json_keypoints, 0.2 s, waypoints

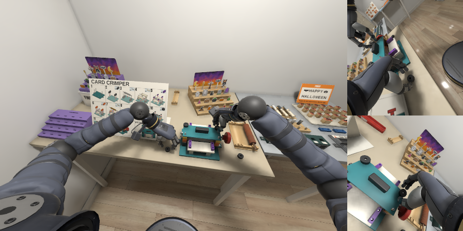R 545 -91 114, 0 0 -100, 96 28 0, 30, tips 18 24 124, 23 69 125, 7 70 125, -10 40 58, -22 41 52. L 431 128 40, 0 0 -100, -11 99 0, 36, tips 15 -21 125, 24 -72 125, 6 -73 125, -10 -40 66, -22 -40 59. Base. Camera 131 21 522, 72 18 -67, 25 -97 0
{"right": {"points": [544.7, -91.2, 234.4, 520.4, -98.3, 114.4, 568.8, -84.0, 114.3], "thumb": [17.5, 24.2, 124.2], "index": [23.4, 69.1, 125.3], "middle": [7.0, 70.2, 125.2], "ring": [-10.1, 40.3, 57.9], "little": [-22.3, 40.6, 52.4]}, "left": {"points": [431.4, 127.9, 160.0, 428.2, 155.8, 39.9, 434.3, 99.7, 40.0], "thumb": [15.1, -21.0, 124.8], "index": [23.6, -72.4, 124.9], "middle": [6.3, -72.6, 125.1], "ring": [-9.8, -40.3, 66.1], "little": [-21.8, -39.5, 59.3]}, "base": [0.0, 0.0, 0.000]}

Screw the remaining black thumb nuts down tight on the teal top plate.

{"right": {"points": [541.4, -96.4, 255.8, 515.1, -104.8, 135.7, 568.5, -88.9, 135.9], "thumb": [16.0, 22.1, 124.2], "index": [23.4, 72.1, 125.0], "middle": [7.0, 71.9, 125.2], "ring": [-10.1, 40.7, 62.1], "little": [-21.2, 40.1, 57.3]}, "left": {"points": [431.1, 128.4, 160.5, 427.9, 156.4, 40.4, 434.1, 100.0, 40.5], "thumb": [15.1, -21.9, 124.3], "index": [23.6, -73.0, 125.7], "middle": [6.1, -73.1, 125.4], "ring": [-9.8, -40.3, 65.8], "little": [-21.5, -39.4, 58.9]}, "base": [-0.2, 0.0, 0.001]}
